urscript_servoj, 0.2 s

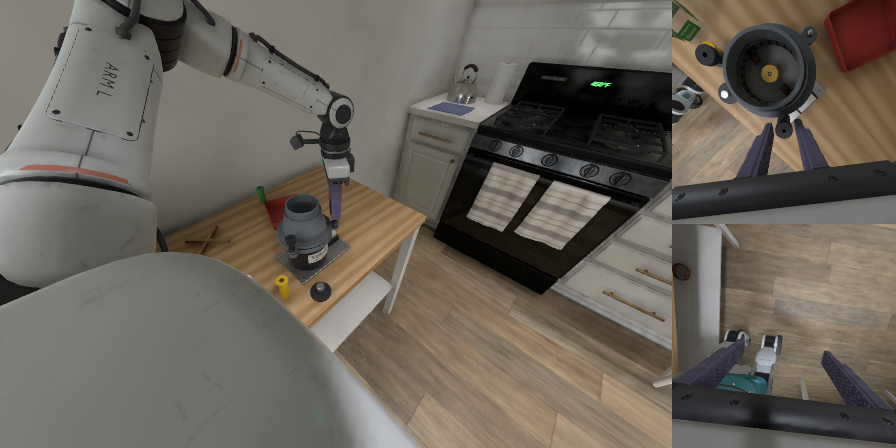R joints 139 52 -103 121 -51 97 -111, 312 -203 355, 0 0 -100, 0 -100 0, 128. L joints -41 136 15 91 128 -60 157, 475 408 173, 0 0 -100, 59 81 0, 35. Torso joints 367. Base. Head 45 42. Camera 129 59 563, 53 52 -67, 71 -71 0
servoj([2.4237, 0.9035, -1.7991, 2.1193, -0.8954, 1.6924, -1.9450]) # right
rq_move(0) # right
servoj([-0.7112, 2.3720, 0.2678, 1.5851, 2.2336, -1.0506, 2.7447]) # left
rq_move(185) # left
set_torso([0.367])
set_base([0.000, 0.000, 0.0000])
set_head([0.7828, 0.7321])

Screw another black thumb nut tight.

rq_move(255) # left
